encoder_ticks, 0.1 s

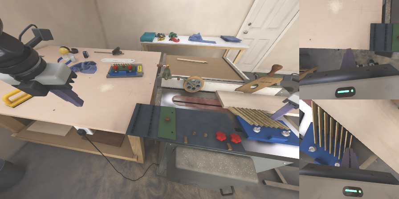R joints 79 69 -76 50 84 -91 -40, 457 -640 950, 0 0 -100, 36 -93 0, 3. L joints 98 64 -70 127 93 -101 63, 408 260 1113, 31 0 -95, 0 -100 0, 0. Torso joints 402. Base. Head 0 44. Camera 152 0 1375, 72 0 -69, 0 -100 0
2950,2830,1185,2618,3008,1018,1590,3,3160,2777,1254,3492,3107,896,2760,0,402,0,0,2048,2048,2548

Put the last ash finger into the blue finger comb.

2950,2831,1185,2623,3009,1018,1593,13,3160,2777,1254,3492,3107,896,2760,0,402,0,0,2048,2049,2548
